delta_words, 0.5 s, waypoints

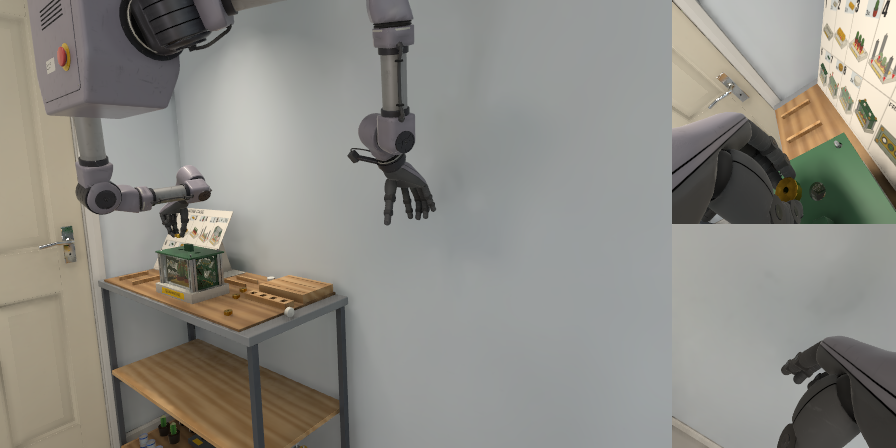R 152 134 1008, 0 100 0, 66 0 75, 96, tips 15 -12 123, 26 105 124, 5 106 125, -16 106 122, -40 102 103. L -572 229 1501, 0 100 0, 85 0 -52, 19, tips 15 -30 124, 22 -64 125, 5 -63 125, -12 -43 56, -28 -40 50. Base. Camera 453, -1 14 99, 100 4 0

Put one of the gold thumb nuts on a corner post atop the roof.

R right 0 tipaway 0 L left 73 down 12 away 1 ccw 21 tipleft 1 close 15t501486496i499508498m500507497r500500500l500501501
